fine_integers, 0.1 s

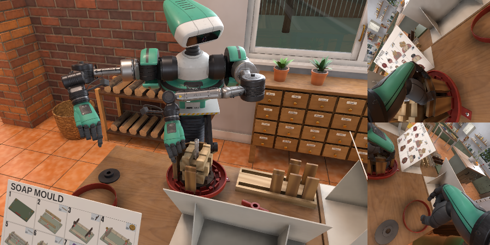R 506 -368 1052, 1 0 -100, 86 51 1, 28, tips 15 17 124, 15 77 125, 6 43 74, -10 40 66, -21 39 60. L 486 -95 952, -2 17 -99, -100 4 3, 21, tips 14 -22 124, 15 -71 125, 6 -45 63, -10 -43 56, -22 -42 51. Base. Camera 1321 -72 1598, -86 2 -51, 3 100 -2
50599,-36808,105218,15587,27218,128,2800,1474,1704,12437,1544,7684,12536,615,4324,7371,-965,3992,6577,-2144,3897,5951,48566,-9524,95212,-21058,21866,2056,2130,1420,-2178,12404,1487,-7077,12496,613,-4538,6274,-1039,-4310,5601,-2214,-4214,5075,0,0,0

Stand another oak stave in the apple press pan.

50613,-36806,105220,15585,27219,128,2841,1458,1709,12438,1547,7724,12539,617,4325,7382,-968,3987,6540,-2071,3943,5971,48554,-9481,95093,-21050,21870,2067,2189,1420,-2078,12404,1487,-7177,12496,614,-4547,6276,-1074,-4259,5581,-2159,-4171,5106,1,13,1
